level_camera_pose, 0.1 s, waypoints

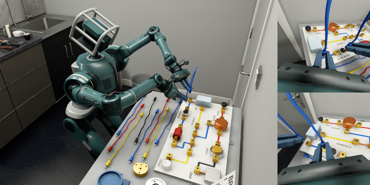R 245 737 1076, 80 60 9, 13 -2 -99, 12. L 289 740 1179, 50 58 -64, -78 -2 -62, 12. Base. Camera 844, -1 54 84, 100 2 0
R561684519580560509513498401012 L572685545550558436422498438012 B500500500

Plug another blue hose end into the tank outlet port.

R564687521580558513515502401000 L575687547550557435422499438000
